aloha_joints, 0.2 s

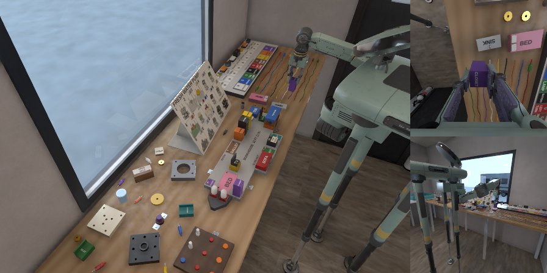R joints 94 108 -71 111 -66 101 -82, 573 -239 957, 0 -1 -100, 97 25 0, 31. Torso joints 581. Base. Camera -72 1039 1814, 53 -50 -69, -69 -72 0
[1.641, 1.890, -1.233, 1.934, -1.157, 1.756, -1.435, 0.26, 0.581, 0.000, 0.000, 0.000]

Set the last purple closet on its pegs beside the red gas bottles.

[1.600, 1.934, -1.195, 2.050, -1.070, 1.713, -1.276, 0.18, 0.580, 0.000, 0.000, 0.000]
